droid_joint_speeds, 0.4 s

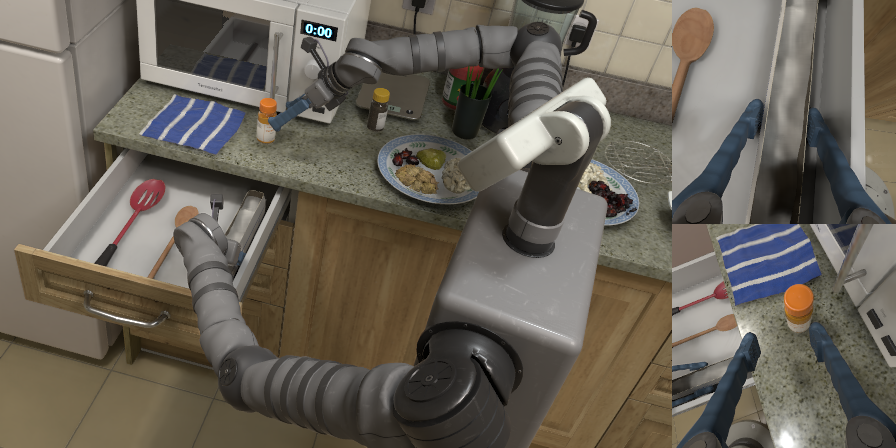R joints -29 103 19 111 -124 51 31, 575 -498 249, 64 -5 -77, -8 -100 0, 62. L joints 51 -9 -59 53 -138 67 -56, 577 -246 24, 9 -64 -76, -99 -15 0, 51. Camera 63 775 1147, 20 -73 -66, -92 -37 12

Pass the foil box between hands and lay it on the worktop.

[0.14, -0.06, -0.04, 0.22, 0.26, -0.02, -0.48, 0.30, 0.07, 0.00, -0.05, 0.04, -0.05, 0.10, 0.07, 0.62]
